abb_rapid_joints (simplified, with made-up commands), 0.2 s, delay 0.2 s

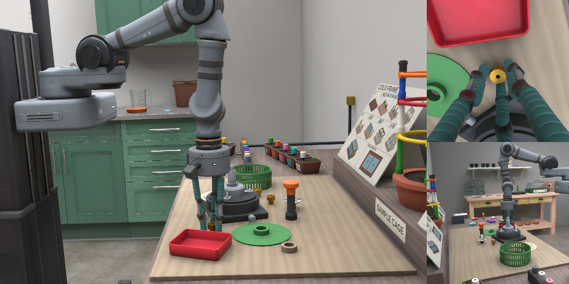R joints 32 -15 62 126 0 -8 -118, 457 -161 35, 0 1 -100, -97 -25 0, 30. Torso joints 883. Base. Camera 514 -1223 439, -4 98 -18, 100 4 -4
MoveAbsJ [31.6,-14.8,61.7,125.6,0.1,-8.3,-117.5], v10, fine, tool0;
g_MoveTo 29.9;
Set_torso [883.2];
Set_base [0.0,0.0,0.0];

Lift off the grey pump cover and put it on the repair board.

MoveAbsJ [31.9,-16.0,59.5,127.0,3.0,-7.8,-120.4], v50, fine, tool0;
g_MoveTo 31.8;
Set_base [0.0,-0.1,0.0];
